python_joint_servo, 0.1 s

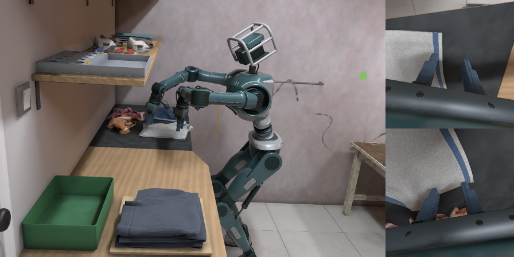R joints 97 7 -107 63 -87 72 -106, 592 -18 876, 22 0 -98, 29 96 6, 40. L joints 96 28 -99 109 89 -80 62, 414 60 879, 6 -2 -100, 33 94 0, 42. Torso joints 327. Base. Camera 444 2022 1516, -5 -95 -31, -100 3 6
right.servo_j([1.693, 0.115, -1.873, 1.106, -1.518, 1.249, -1.846])
right.gripper.move(0.040)
left.servo_j([1.671, 0.483, -1.734, 1.901, 1.559, -1.398, 1.083])
left.gripper.move(0.042)
torso.move(0.327)
base.move(0.000, 0.000, 0.000)

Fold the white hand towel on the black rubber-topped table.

right.servo_j([1.682, 0.064, -1.872, 1.085, -1.535, 1.240, -1.971])
left.servo_j([1.662, 0.463, -1.737, 1.936, 1.556, -1.411, 1.268])
